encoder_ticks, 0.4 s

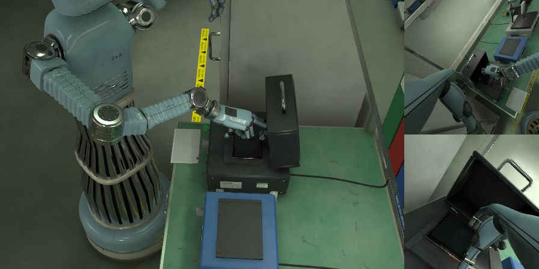R joints 86 16 -83 86 35 -47 66, 521 253 944, 4 4 -100, 71 71 6, 101, tips 15 23 124, 24 139 127, 7 141 127, -10 63 71, -20 61 63. L joints 26 126 35 112 130 -107 63, 269 258 1332, -40 -15 -91, -85 -31 42, 108, tips 16 -23 126, 25 -155 127, 6 -155 127, -11 -156 122, -28 -156 103. Torso joints 413. Camera 1215 -524 2115, -51 43 -75, 66 75 -2
3021,2232,1099,3031,2448,1515,2796,101,15,23,124,24,139,127,7,141,127,-10,63,71,-20,61,63,2344,3485,2441,3319,3523,825,2761,108,16,-23,126,25,-155,127,6,-155,127,-11,-156,122,-28,-156,103,413

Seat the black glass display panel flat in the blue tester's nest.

3021,2232,1099,3031,2447,1515,2796,90,17,34,126,24,140,128,6,141,127,-10,63,71,-20,61,62,2344,3485,2441,3319,3523,825,2761,108,16,-23,126,25,-155,127,6,-155,127,-11,-156,122,-28,-156,103,413
